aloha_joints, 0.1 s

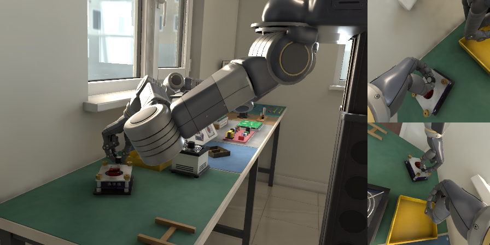R joints 34 58 -73 81 77 -63 -33, 528 -37 95, 2 8 -100, 35 93 9, 0, tips 16 40 106, 19 51 108, 7 44 68, -10 41 60, -21 40 55. L joints 38 60 -85 97 29 -82 55, 530 133 78, -6 8 -100, -100 -2 5, 13, tips 15 -32 124, 24 -60 125, 6 -61 125, -10 -43 56, -22 -41 51. Torso joints 538. Base. Camera 6 882 386, 38 -90 -21, -92 -40 5
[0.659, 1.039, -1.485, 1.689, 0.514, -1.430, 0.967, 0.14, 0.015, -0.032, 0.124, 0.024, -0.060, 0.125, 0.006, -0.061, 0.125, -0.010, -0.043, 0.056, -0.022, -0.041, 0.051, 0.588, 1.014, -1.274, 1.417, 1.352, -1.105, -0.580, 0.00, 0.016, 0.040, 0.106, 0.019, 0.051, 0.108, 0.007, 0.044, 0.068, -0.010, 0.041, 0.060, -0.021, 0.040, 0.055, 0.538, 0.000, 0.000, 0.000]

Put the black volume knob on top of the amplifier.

[0.663, 1.032, -1.490, 1.684, 0.507, -1.420, 0.966, 0.00, 0.017, -0.054, 0.116, 0.022, -0.050, 0.121, 0.006, -0.051, 0.121, -0.010, -0.043, 0.056, -0.021, -0.041, 0.051, 0.588, 1.014, -1.273, 1.417, 1.352, -1.105, -0.580, 0.00, 0.017, 0.041, 0.105, 0.019, 0.049, 0.107, 0.007, 0.044, 0.068, -0.010, 0.041, 0.060, -0.021, 0.041, 0.054, 0.538, 0.000, 0.000, 0.000]
